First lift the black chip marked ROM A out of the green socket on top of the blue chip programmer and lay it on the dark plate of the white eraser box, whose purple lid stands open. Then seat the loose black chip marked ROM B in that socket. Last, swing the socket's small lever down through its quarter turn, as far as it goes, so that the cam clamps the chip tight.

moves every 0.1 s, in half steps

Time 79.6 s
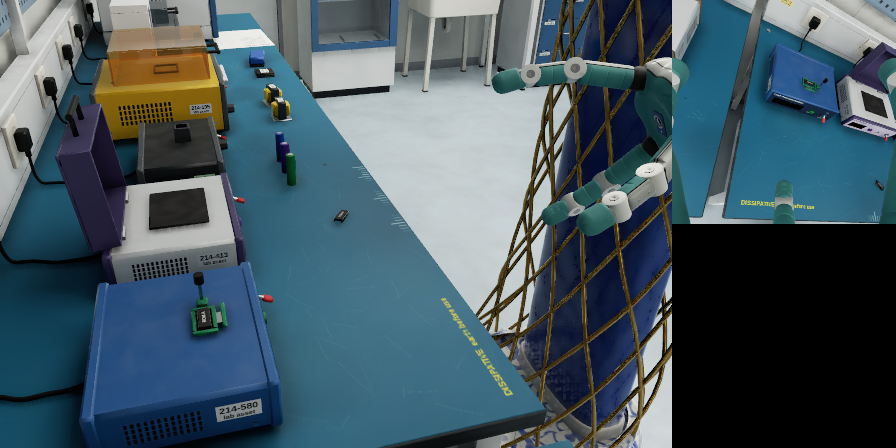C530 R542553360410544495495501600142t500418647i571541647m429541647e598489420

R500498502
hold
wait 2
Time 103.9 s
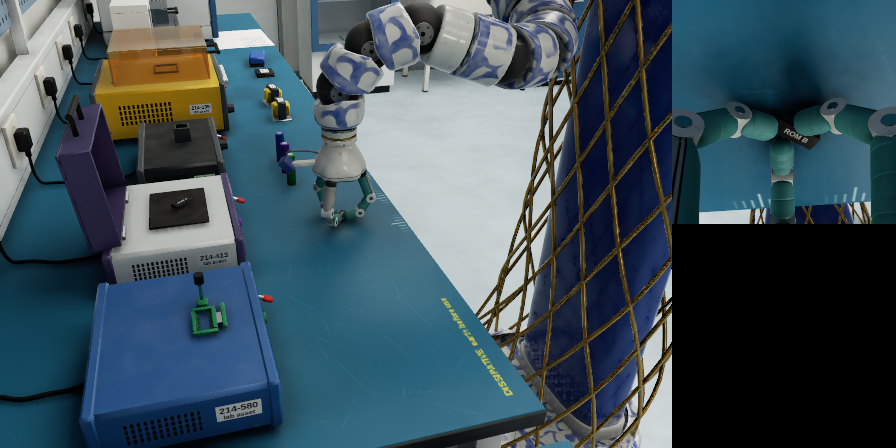C530 R501633481500600500538500592015t500486632i516508633m487506633e566562485

hold
hold
Rm508498496
hold
R500502500
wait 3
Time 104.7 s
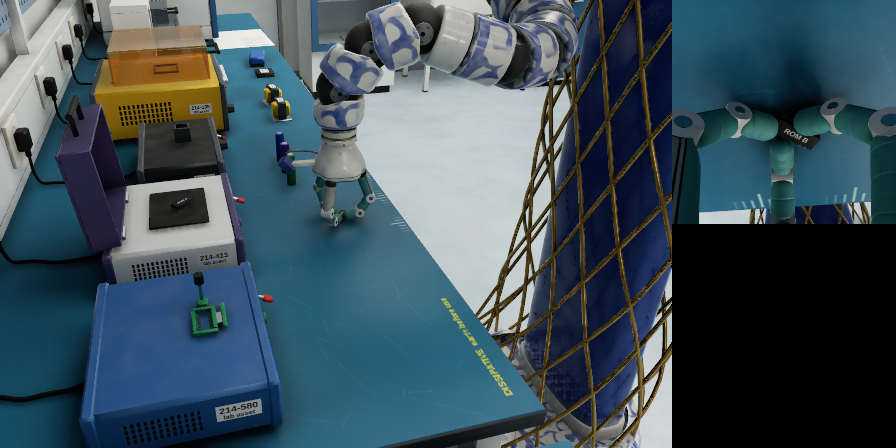C530 R501633481500600500538500592015t500486632i516508633m487506633e566562485

R502490498
R502478498
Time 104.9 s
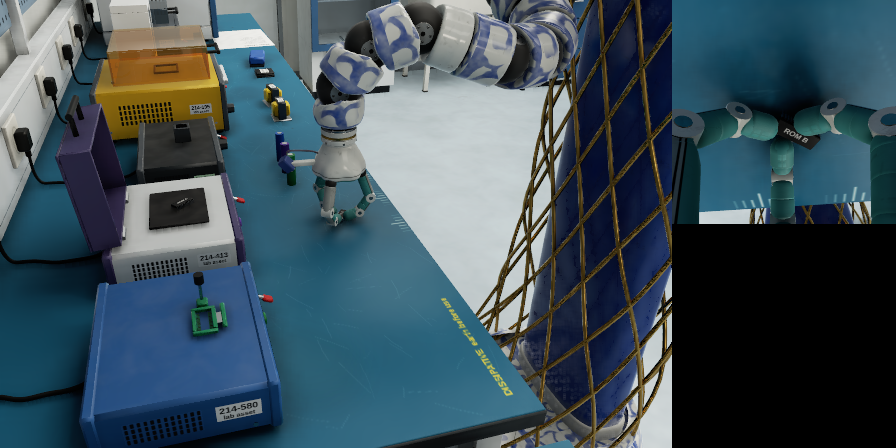C530 R501633481500600500538500592015t500486632i516508633m487506633e566562485

R500458496498498500500
R498442494498496502500i492498496m508499495
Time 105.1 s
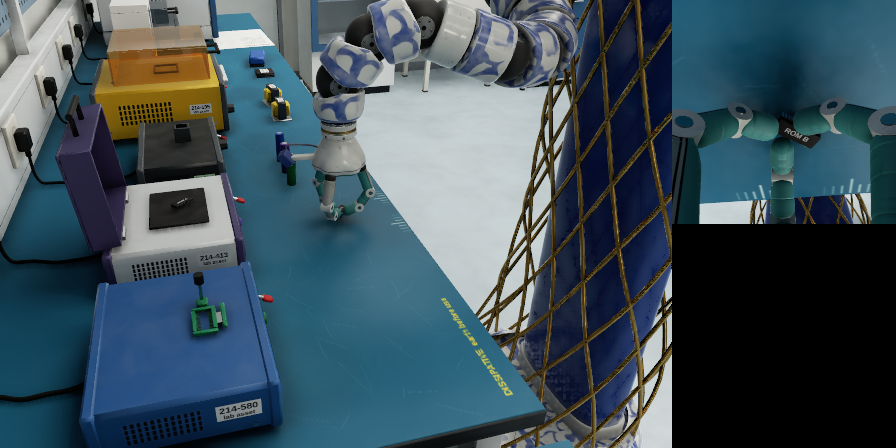C530 R501629481500600500538500593014t500487631i516507633m487506633e566561484

R495422482494492505500
R489406467489490511500e510444473
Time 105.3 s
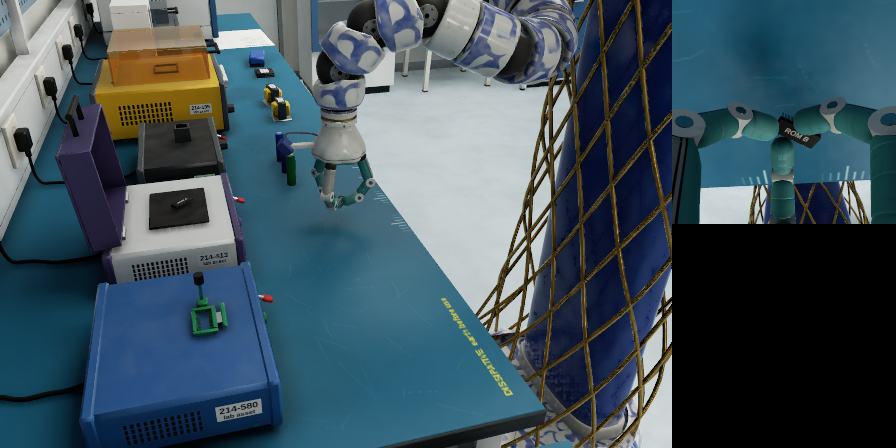C530 R500623480499600498536502593014t500487631i516507633m487506633e566559483

R475392438480484522500i492499496e521430468
R462390407471480532500e527434470
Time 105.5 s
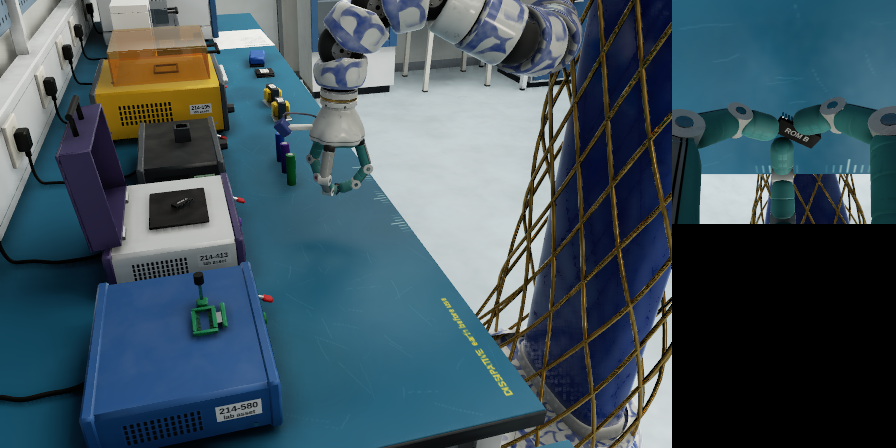C530 R499616477495600494533507594014t500487631i516507633m487506633e567554481

R452398382465476539500e530454480
R447412369463476541500e521492494
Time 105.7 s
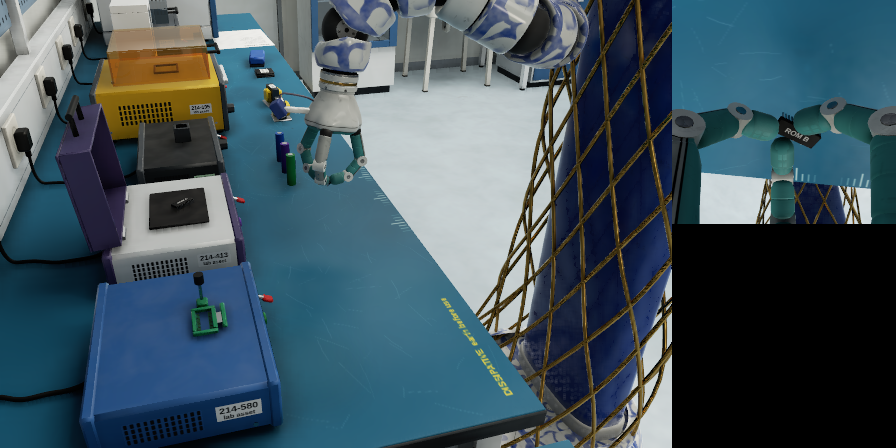C530 R494606465484597482523522595014t500487631i516507633m487506633e570549479

R440428357465476539500e506506495
R436440348469476538500e485526493
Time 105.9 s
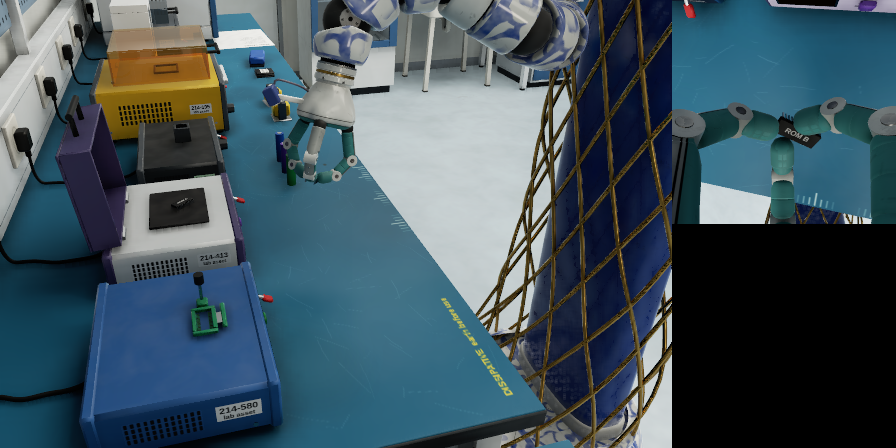C530 R488600454475593472514532594014t500487631i516507633m487506633e571549478

R435452342477476530500i491499496e464520479
R433462340484476523500
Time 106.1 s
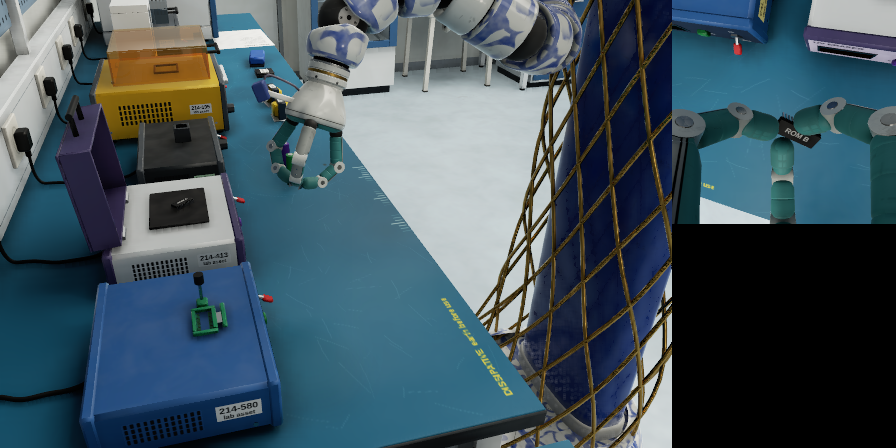C530 R483596441470589465505538592014t500487631i516507633m487506633e568551477

R431470340491476513500t500500499e417498457
R433478342494474505500e393502461
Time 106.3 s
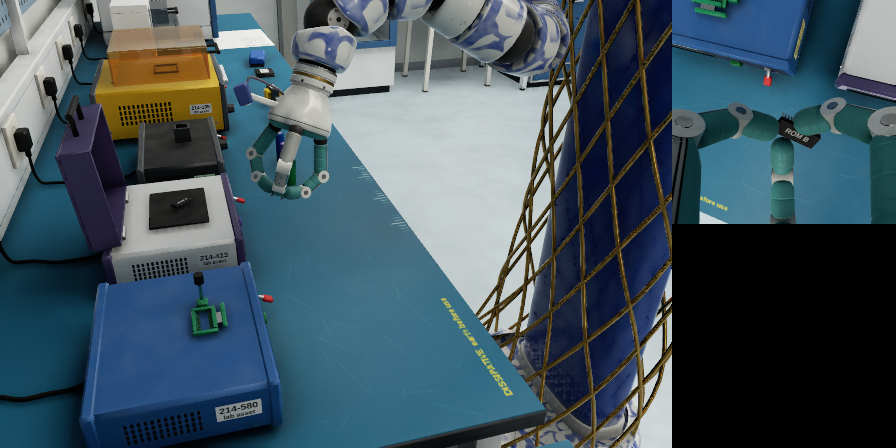C530 R478594428469587462498540592014t500487631i516508633m487506633e563551473

R436486352496474498500t500500501i491499495e366508467
R439492367497474492500e347512477
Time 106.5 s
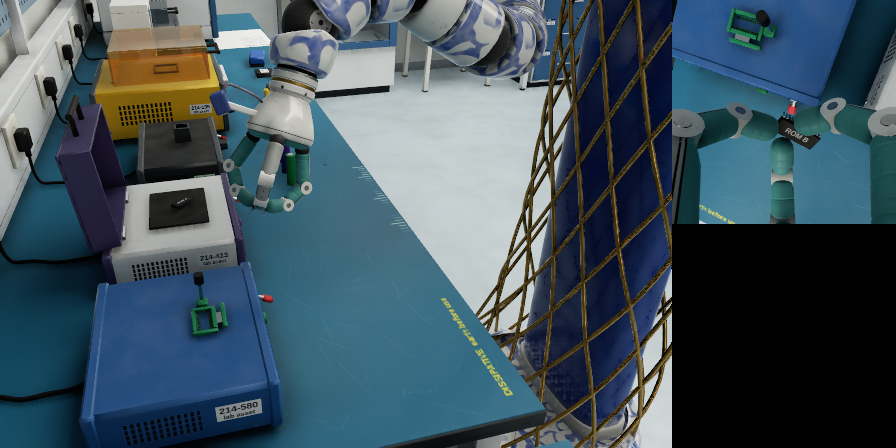C530 R472593416472587459492540591015t500487632i516508633m487506633e553551470

R445500383499476484500e337508485
R452502402497478482500t500502498i493497496m507498496
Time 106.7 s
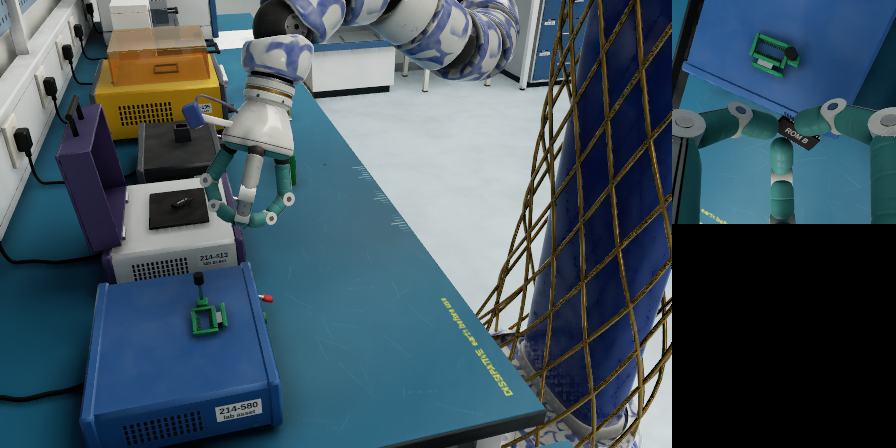C530 R468593406479588458487540591015t500486632i516508633m487505633e540552468

R462508421500480478500
R466508431498480478500
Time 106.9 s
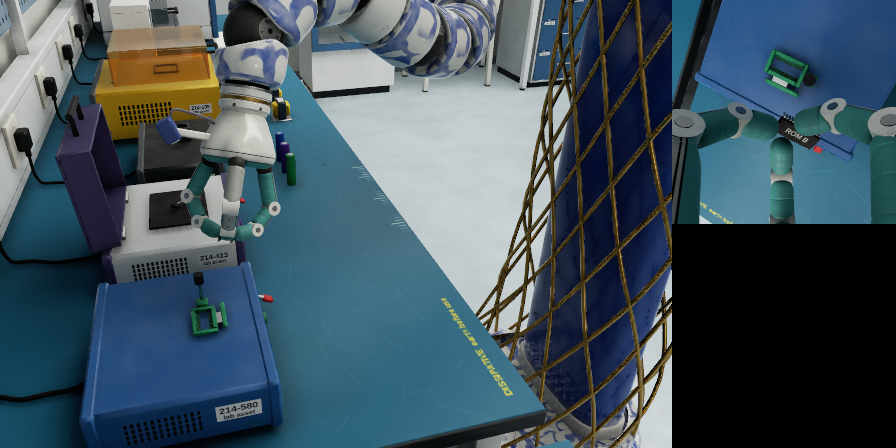C530 R465593399486589457485541590014t500487631i516508633m487505633e529550467

R469510437498482478500
R469516439498482480500
